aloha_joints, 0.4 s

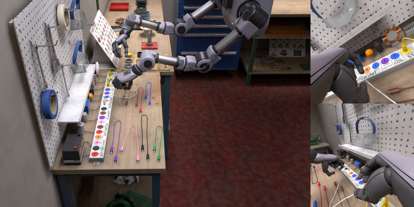R joints 50 -3 58 54 -76 -13, 690 -42 177, -18 68 -71, 87 45 21, 22, tips 15 28 125, 22 65 126, 5 66 125, -11 40 66, -27 38 59. L joints 37 -8 67 -9 -55 7, 718 195 87, 20 -4 -98, -98 -4 -20, 10, tips 15 -29 109, 22 -64 110, 5 -43 74, -11 -40 66, -27 -37 59. Torso joints 523. Base. Camera 751 1687 1000, -12 -82 -56, -99 14 0
[0.638, -0.142, 1.170, -0.160, -0.966, 0.119, 0.10, 0.015, -0.029, 0.109, 0.022, -0.064, 0.110, 0.005, -0.043, 0.074, -0.011, -0.040, 0.066, -0.027, -0.037, 0.059, 0.865, -0.054, 1.021, 0.940, -1.319, -0.221, 0.23, 0.015, 0.028, 0.125, 0.022, 0.065, 0.126, 0.005, 0.066, 0.125, -0.011, 0.040, 0.066, -0.027, 0.038, 0.059, 0.523, 0.000, 0.000, 0.000]

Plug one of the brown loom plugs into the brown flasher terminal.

[0.638, -0.140, 1.172, -0.157, -0.967, 0.118, 0.10, 0.015, -0.029, 0.109, 0.023, -0.064, 0.110, 0.005, -0.043, 0.074, -0.011, -0.040, 0.066, -0.027, -0.037, 0.059, 0.864, -0.056, 1.021, 0.939, -1.318, -0.221, 0.23, 0.015, 0.029, 0.125, 0.022, 0.065, 0.126, 0.005, 0.065, 0.125, -0.011, 0.040, 0.066, -0.027, 0.038, 0.059, 0.523, -0.008, -0.030, -0.003]
